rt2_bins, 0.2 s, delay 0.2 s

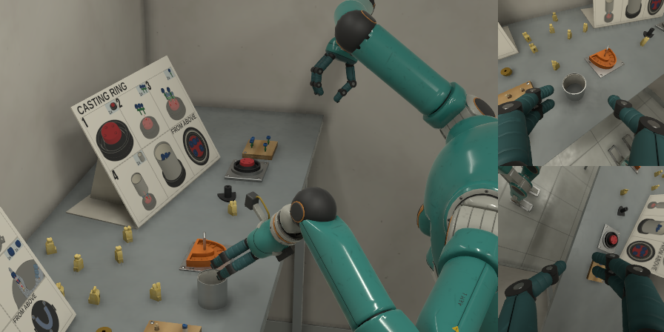R 433 -434 1035, 26 39 -88, 81 40 42, 37, tips 0 -31 145, 12 24 146, -12 24 146. L 486 292 962, 60 -38 -70, -53 -85 0, 80, tips 0 49 145, 12 -48 146, -12 -48 146. Base. Camera 193 1479 1706, 21 -89 -42, -97 -23 0

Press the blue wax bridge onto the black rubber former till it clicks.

0 138 128 121 140 127 103 181 128 121 130 128 135 129 128 135 129 128 129 127 129 129 128 93 128 128 128 128 128 128 128 128 128 128 128 128
